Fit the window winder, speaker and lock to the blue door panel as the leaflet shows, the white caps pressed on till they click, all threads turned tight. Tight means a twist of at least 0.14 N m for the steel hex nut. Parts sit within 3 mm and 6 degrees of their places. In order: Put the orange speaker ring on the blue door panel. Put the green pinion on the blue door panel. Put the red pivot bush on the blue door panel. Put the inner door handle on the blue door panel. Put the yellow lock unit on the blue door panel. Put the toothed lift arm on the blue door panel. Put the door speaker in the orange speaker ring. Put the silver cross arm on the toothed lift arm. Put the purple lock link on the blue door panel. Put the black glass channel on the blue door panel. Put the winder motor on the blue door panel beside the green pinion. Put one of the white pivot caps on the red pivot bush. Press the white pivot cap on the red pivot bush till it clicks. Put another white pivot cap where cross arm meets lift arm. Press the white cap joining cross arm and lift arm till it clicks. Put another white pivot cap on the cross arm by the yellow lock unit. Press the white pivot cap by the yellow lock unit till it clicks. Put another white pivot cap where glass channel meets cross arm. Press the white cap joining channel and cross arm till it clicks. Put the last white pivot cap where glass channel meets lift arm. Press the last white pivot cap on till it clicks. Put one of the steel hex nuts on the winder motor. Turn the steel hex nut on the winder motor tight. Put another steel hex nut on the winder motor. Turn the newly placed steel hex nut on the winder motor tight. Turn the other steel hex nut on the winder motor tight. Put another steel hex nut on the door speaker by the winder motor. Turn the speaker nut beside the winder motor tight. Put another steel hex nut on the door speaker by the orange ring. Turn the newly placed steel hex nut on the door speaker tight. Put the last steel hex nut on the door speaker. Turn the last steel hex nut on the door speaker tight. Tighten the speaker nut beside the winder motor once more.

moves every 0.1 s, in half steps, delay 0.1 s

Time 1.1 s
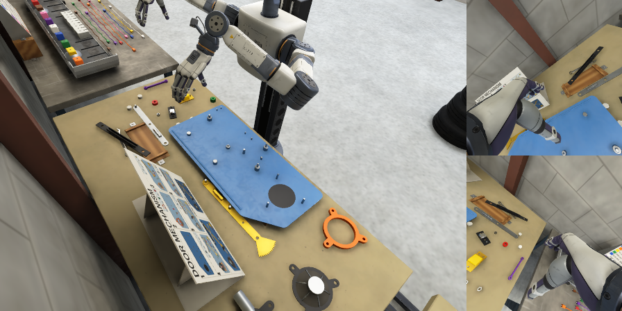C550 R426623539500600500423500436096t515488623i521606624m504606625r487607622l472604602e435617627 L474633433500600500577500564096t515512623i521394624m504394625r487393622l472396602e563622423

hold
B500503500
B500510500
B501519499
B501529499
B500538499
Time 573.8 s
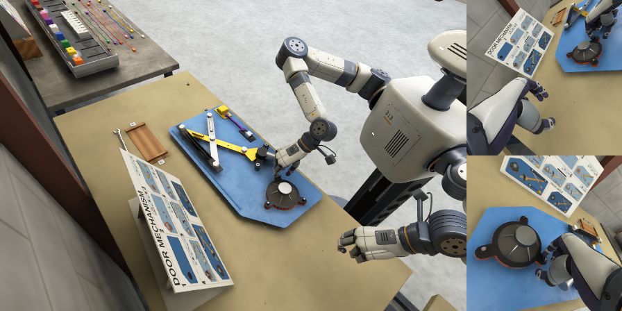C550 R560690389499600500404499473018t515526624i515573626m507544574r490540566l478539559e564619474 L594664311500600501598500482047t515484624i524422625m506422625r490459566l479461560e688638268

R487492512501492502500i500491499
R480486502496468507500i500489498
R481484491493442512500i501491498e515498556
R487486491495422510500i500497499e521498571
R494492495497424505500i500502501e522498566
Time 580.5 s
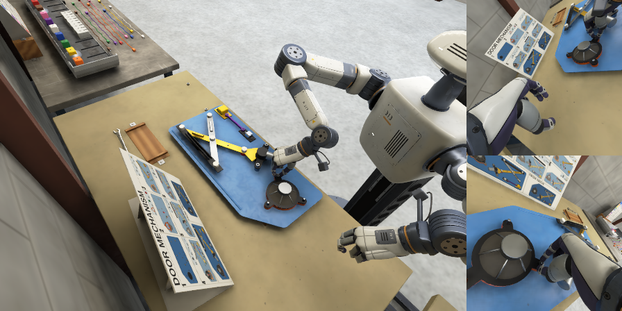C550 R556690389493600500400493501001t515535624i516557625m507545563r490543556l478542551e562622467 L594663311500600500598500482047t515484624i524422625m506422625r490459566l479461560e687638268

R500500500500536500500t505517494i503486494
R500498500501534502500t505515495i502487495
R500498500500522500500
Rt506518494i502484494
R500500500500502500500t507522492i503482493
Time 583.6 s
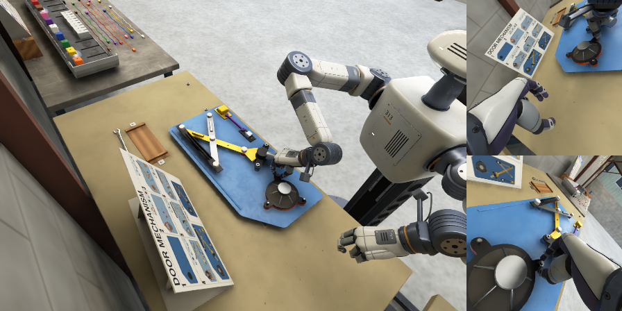C550 R556690389494600504417493555013t512527624i516566625m507545565r490541557l478540552e563620450 L594663311500600500598500482047t515484624i524422625m506422625r490459566l479461560e688638268

Rm499499507r500499504
Rm499500504r500500503
Rt501501500m499501504r500500502l500501503
R500494500m500500502r500500502
R500482500500498500500m500500502r500500502l500500503
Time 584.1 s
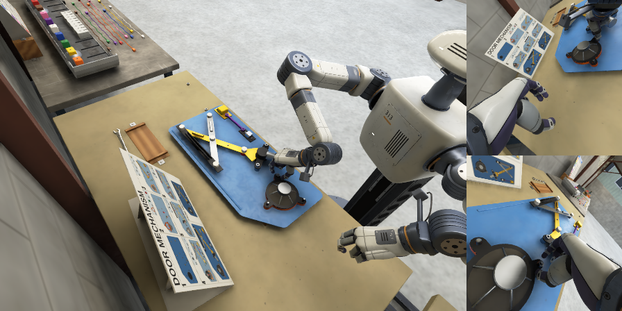C550 R556690389494600504417493555015t515526624i515568625m506544571r490540563l478540557e563620450 L594663311500600500598500482047t515484624i524422625m506422625r490459566l479461560e688638268

R500478500500490500500m500500502r500500502
R500484500500478500500m500500502r500500502
R500494500500468500500r500500502
R500500500500462500500e501484531
R500502500500460500500m500500501
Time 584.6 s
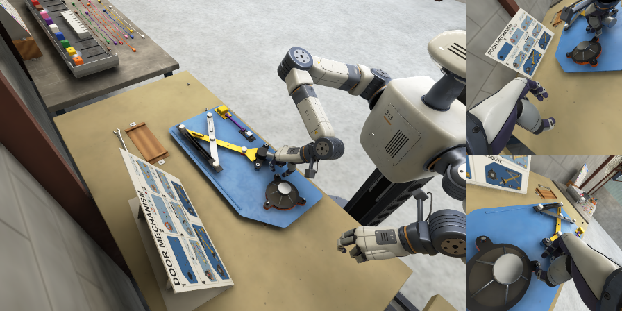C550 R556687389494600503408493538014t515526624i515568625m506544573r490540566l478539559e563616455 L594663311500600500598500482047t515484624i524422625m506422625r490459566l479461560e688638268

R500500500500458500500
R500500500500458500500
R501500502500460500500
R501500502500460500500
R500500500500460500500e503494545
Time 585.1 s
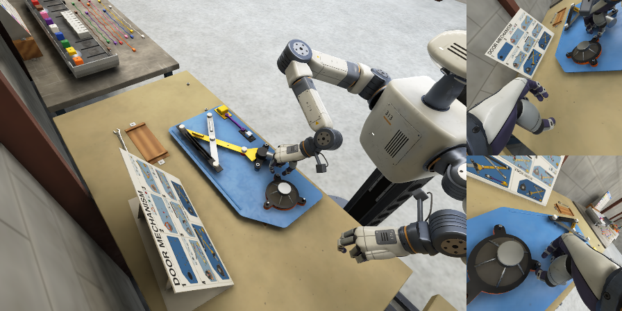C550 R556687389493600501400493504014t515526624i515568625m506544574r490540566l478539559e564615464 L594663311500600500598500482047t515484624i524422625m506422625r490459566l479461560e688638268

R500500500498458499500
R500498500498460499500
R498498501500460500500
R498500501500460500500e507498544
R500502500500458500500
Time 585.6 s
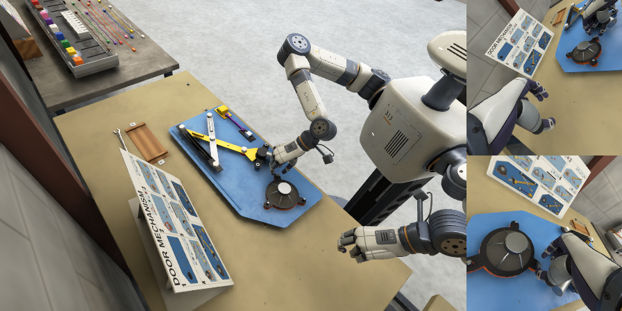C550 R556687389493600499404493473014t515526624i515568625m506544574r490540566l478539559e565615475 L594663311500600500598500482047t515484624i524422625m506422625r490459566l479461560e688638268

R500500500500458500500
R501500502500460500500
R499500502498460501500
R498500501498460499500
R500500500499462498500e512498532
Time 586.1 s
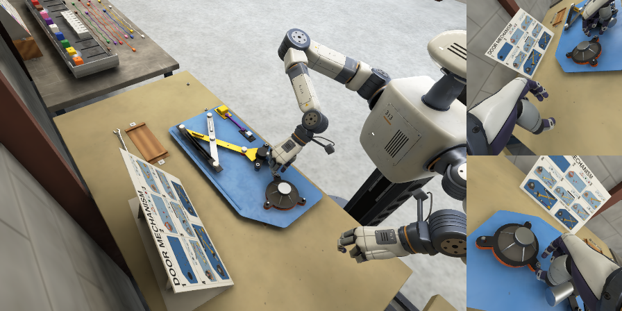C550 R556687389494600496421493439014t515526624i515568625m506544574r490540566l478539559e567616486 L594663311500600500598500482047t515484624i524422625m506422625r490459566l479461560e688638268

R500500500500468500500
R500498500500476500500
R500500500500484500500
R498500501
hold
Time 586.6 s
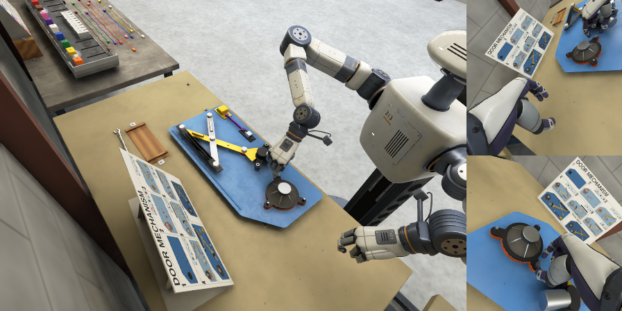C550 R556687389495600495434493425014t515526624i515568625m506544574r490540566l478539559e569616490 L594663311500600500598500482047t515484624i524422625m506422625r490459566l479461560e688638268

hold
hold
R502506499
R502514499
R502518499
R500516500
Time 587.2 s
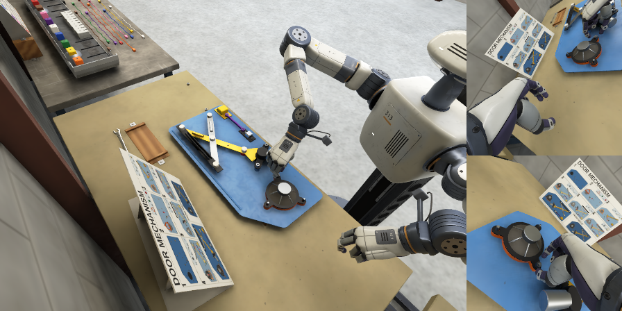C550 R556689389495600495434493425014t515526624i515568625m506544574r490540566l478539559e568617490 L594663311500600500598500482047t515484624i524422625m506422625r490459566l479461560e688638268

R500510500
hold
hold
hold
Rt500504500i500495500
hold
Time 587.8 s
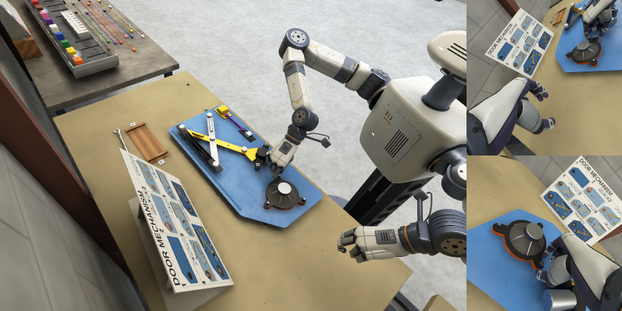C550 R556690389495600495434493425012t515528624i515566625m506544574r490540566l478539559e568618490 L594663311500600500598500482047t515484624i524422625m506422625r490459566l479461560e688638268

Ri500495500
Rt500503500i500495500
Rt500503500i500495500
Rt500503500i500495500
Rt500503500i501495500
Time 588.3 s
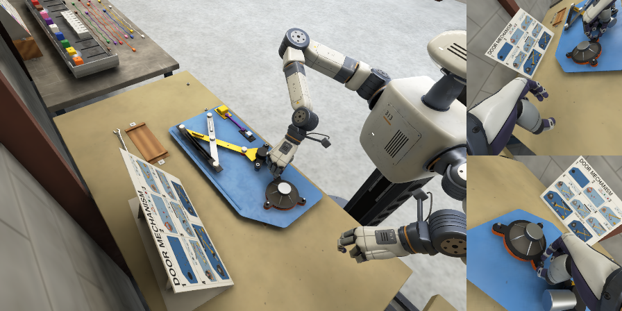C550 R556690389495600495434493425004t515532624i516560626m506544574r490540566l478539559e568618490 L594663311500600500598500482047t515484624i524422625m506422625r490459566l479461560e688638268

Rt500503501i500499500
Rt500499500i500498499
Rt501510497i502487496m500500499r500500499l501500499
Rt502521491i504476490m500500497r500500497l501500497
Rt503529487i506469485
R500500500t503528487i505470484m500500497r500500497
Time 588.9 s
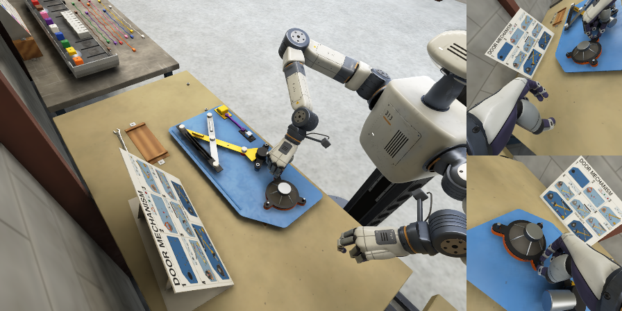C550 R556690389495600495434493425000t515535624i518557626m506544572r490540563l479540557e568618490 L594663311500600500598500482047t515484624i524422625m506422625r490459566l479461560e688638268

Rt504528487i504469484m500500497r500500497l500500498
Ri505470484m500500497l500500498
R500500500m500500497r500500497l500501498
hold
R500500500500502500500m500500497r500501497l500501498
R500500500498516501500
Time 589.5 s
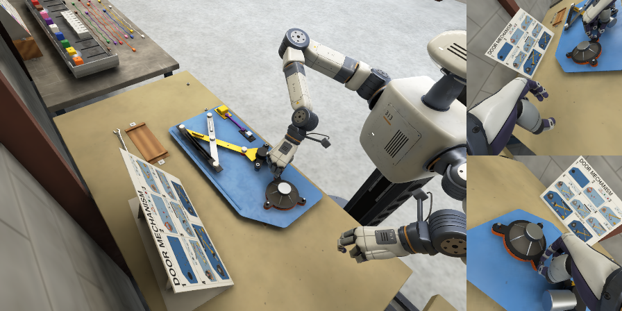C550 R556690389495600495434493425000t515535624i516557625m506544567r490540559l479541554e568618489 L594663311500600500598500482047t515484624i524422625m506422625r490459566l479461560e688638268

R500500500498528501500e494500479
R500500500500536500500m500500497r500501498l500501498
R498500501502538499500
R498500501500540500500
R498500501500536500500t508529487i505471485m500501499r499501499
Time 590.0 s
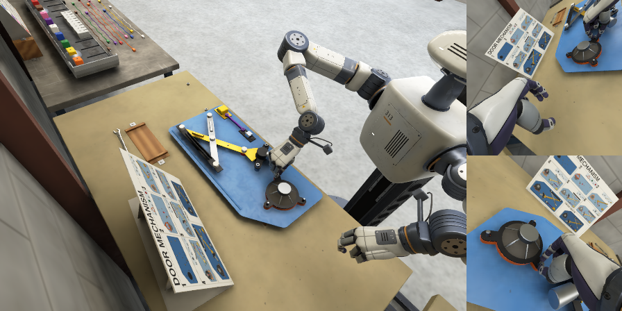C550 R556690389494600496414493450000t511535623i517556625m506544563r490541556l478542551e566619483 L594663311500600500598500482047t515484624i524422625m506422625r490459566l479461560e688638268

R499500502500524500500
hold
hold
Rt511529487r500501500
hold
R501500502500502500500
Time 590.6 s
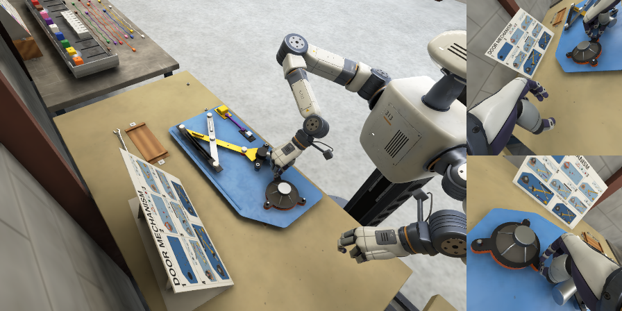C550 R556690389494600496410493456000t511535623i517556625m506545563r490543556l478542551e565619480 L594663311500600500598500482047t515484624i524422625m506422625r490459566l479461560e688638268

R501500502500508500500
R501500502500510500500t512529487
R499500502502512499500
R499500502502510499500
R501500502500506500500
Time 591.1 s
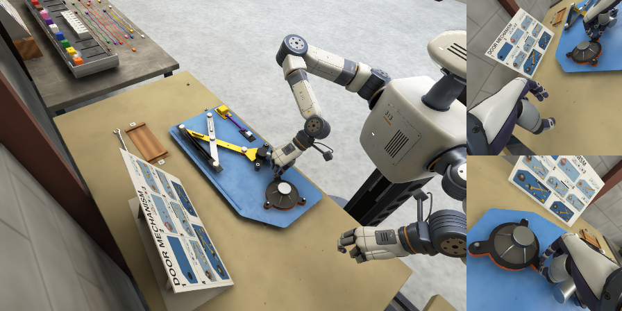C550 R556690389493600497407493463000t512535624i517556625m506545563r490543556l478542551e564619478 L594663311500600500598500482047t515484624i524422625m506422625r490459566l479461560e688638268

Rt512530487
hold
hold
R500500500500504500500t513530486i505472486e500492494
R500500500500510500500
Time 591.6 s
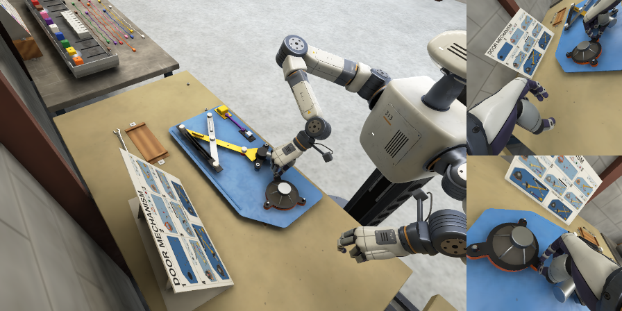C550 R556690389493600497407493464001t513535624i517556625m506545563r490543556l478542551e564619477 L594663311500600500598500482047t515484624i524422625m506422625r490459566l479461560e688638268

R500500500500514500500
R500500500500512500500
R500500500500508500500
Ri506473486
hold
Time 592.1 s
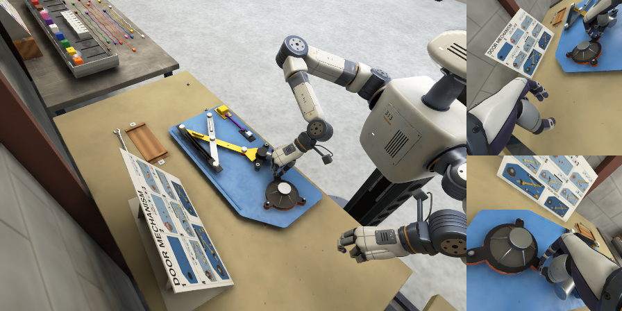C550 R556690389493600497404493472001t514535624i516556625m506545563r490543556l478542551e564618475 L594663311500600500598500482047t515484624i524422625m506422625r490459566l479461560e688638268

hold
R501500502500508500500
R501500502500518500500
R500500500502524499500
R500500500502522499500
R500500500500516500500
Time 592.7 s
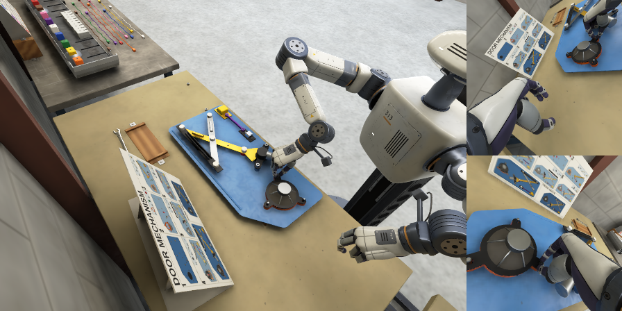C550 R556690389493600499401493484001t514535624i516556625m506545563r490543556l478542551e563619471 L594663311500600500598500482047t515484624i524422625m506422625r490459566l479461560e688638268

hold
hold
hold
R501500502500508500500
R501500502500518500500t513531486i506473487
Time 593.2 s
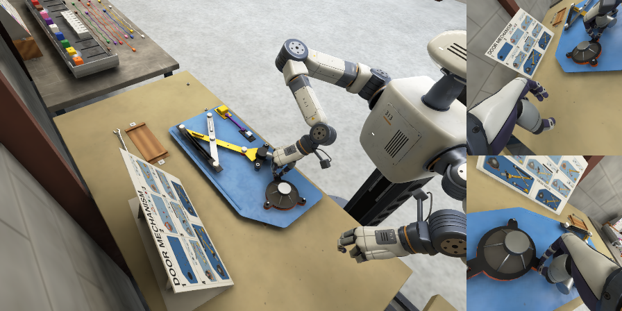C550 R556690389493600499401493490001t514535624i516556625m506545563r490543556l478542551e563619469 L594663311500600500598500482047t515484624i524422625m506422625r490459566l479461560e688638268

R500500500500524500500e498496473
R500500500500522500500
R500500500500516500500
hold
hold
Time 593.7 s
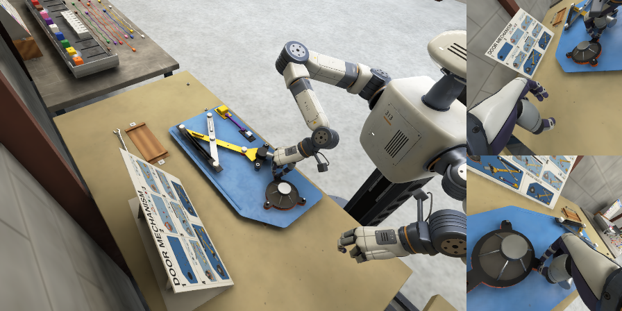C550 R556690389493600500400493503001t513535624i516556626m506545563r490543556l478542551e563619465 L594663311500600500598500482047t515484624i524422625m506422625r490459566l479461560e688638268

R501500502500510500500
R501500502500518500500t515531485
R500500500500524500500
R502500499500522500500
R500500500500516500500
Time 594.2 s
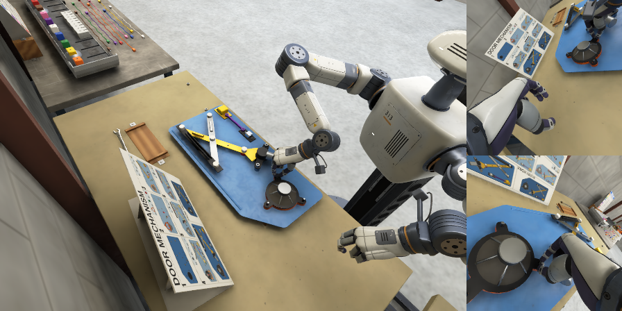C550 R556690389493600501402493517001t513535624i516556626m506545563r490543556l478542551e562620461 L594663311500600500598500482047t515484624i524422625m506422625r490459566l479461560e688638268

hold
hold
R500500500502508499500
R502500499502514499500
R502500499500512500500
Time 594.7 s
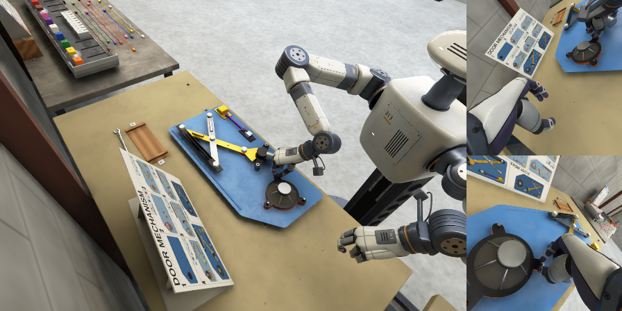C550 R556690389493600502403493523001t512535624i516556626m506545563r490543556l478542551e562620459 L594663311500600500598500482047t515484624i524422625m506422625r490459566l479461560e688638268

Rt517531485i506473487
R501500502
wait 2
Rt510516495i503486495
Rt499500500i500499500
Rt500498500i499502500
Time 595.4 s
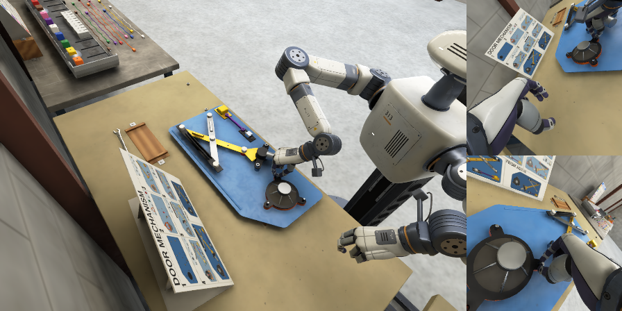C550 R556690389493600501403493524002t512534624i517557626m506545563r490543556l478542551e562620459 L594663311500600500598500482047t515484624i524422625m506422625r490459566l479461560e688638268

Rt501496500i499504500
Rt502491500i498510499m500500502r500499502l500499501
Rt503490500i499511499m500501504r500498504l500500503
Rt502495500i499507499m500499505r500499503l500499504
Rt502500500i500502500m500498508r500499506
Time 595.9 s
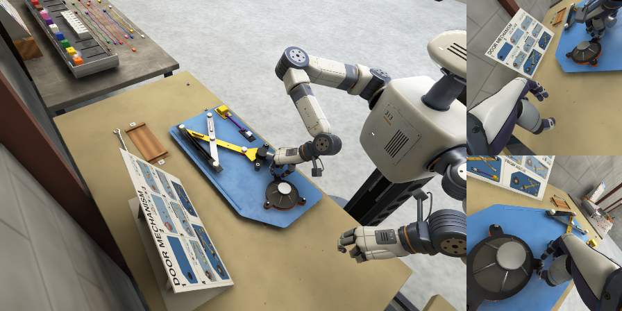C550 R556690389493600501403493525017t514525624i515568625m506545566r490541559l478541553e562620459 L594663311500600500598500482047t515484624i524422625m506422625r490459566l479461560e688638268

Ri500499500l501498505
Rm500500505r500499505l501498503
R500490500m500500502r500500502l501499503
R500474500m500500502r500500502e505478503
R500452500l500500502
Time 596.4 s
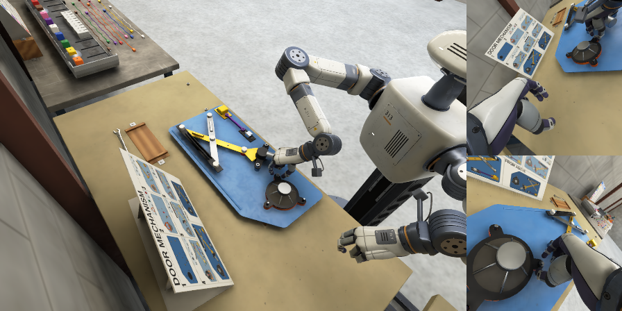C550 R556689389493600501403493525015t515526624i515568625m507543573r490540565l479539558e563619459 L594663311500600500598500482047t515484624i524422625m506422625r490459566l479461560e688638268

R500438500
R501438502
R500450500
R500466500
hold
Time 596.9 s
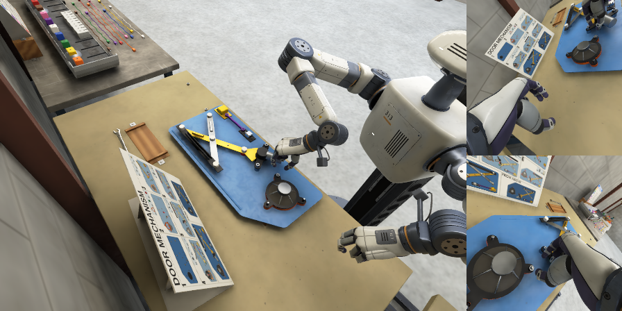C550 R556676389493600501403493525015t515526624i515568625m507543574r490540566l478539560e564612461 L594663311500600500598500482047t515484624i524422625m506422625r490459566l479461560e688638268

hold
hold
B500499501
B501496511
R500500500 B504491528
B506486545
